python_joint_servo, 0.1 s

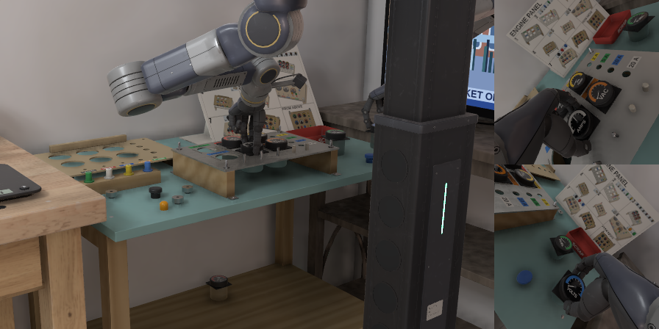R joints 103 102 -124 111 115 -21 -37, 344 -399 84, 0 0 -100, 94 34 0, 49, tips 15 15 124, 24 80 126, 6 80 125, -10 43 56, -22 42 50. L joints 35 64 -105 123 26 -80 69, 371 27 83, 0 2 -100, -92 40 1, 63, tips 15 -8 125, 23 -85 125, 6 -85 125, -10 -40 66, -21 -39 59. Torso joints 574. Base. Camera -924 1022 500, 77 -58 -27, -60 -80 1
right.servo_j([1.796, 1.774, -2.156, 1.940, 2.015, -0.359, -0.639])
right.gripper.move(0.049)
right.move_thumb(0.015, 0.015, 0.124)
right.move_index(0.024, 0.080, 0.126)
right.move_middle(0.006, 0.080, 0.125)
right.move_ring(-0.010, 0.043, 0.056)
right.move_little(-0.022, 0.042, 0.050)
left.servo_j([0.615, 1.113, -1.825, 2.145, 0.455, -1.388, 1.205])
left.gripper.move(0.063)
left.move_thumb(0.015, -0.008, 0.125)
left.move_index(0.023, -0.085, 0.125)
left.move_middle(0.006, -0.085, 0.125)
left.move_ring(-0.010, -0.040, 0.066)
left.move_little(-0.021, -0.039, 0.059)
torso.move(0.574)
base.move(0.000, 0.000, 0.000)

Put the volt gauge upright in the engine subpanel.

right.servo_j([1.755, 1.804, -2.043, 1.930, 1.975, -0.442, -0.495])
right.gripper.move(0.034)
right.move_thumb(0.016, 0.030, 0.122)
right.move_index(0.023, 0.073, 0.125)
right.move_middle(0.006, 0.072, 0.124)
left.servo_j([0.615, 1.113, -1.824, 2.143, 0.458, -1.388, 1.204])
left.move_middle(0.007, -0.086, 0.126)
